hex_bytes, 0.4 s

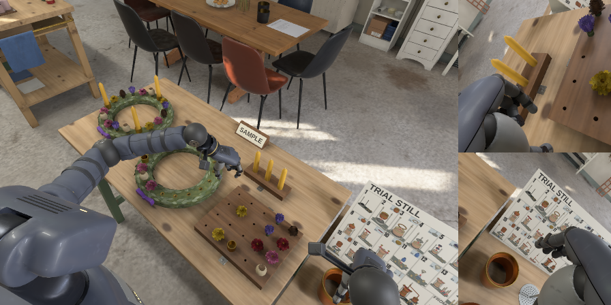R 297 653 226, 0 100 0, 65 0 76, 96, tips 15 -12 123, 21 106 124, 4 106 125, -13 107 122, -28 104 102. L 26 784 614, 0 100 0, -99 0 -13, 28, tips 15 -17 124, 15 -76 125, 6 -44 74, -10 -40 65, -22 -39 59. Base. Camera 869, 3 73 68, 100 -4 0

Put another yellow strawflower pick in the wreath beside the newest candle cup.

800800800800800800000800800800800800800800800800800800800800800800C336979047F880C8C6B6080080080080080080080380380D800800800800800800800800800
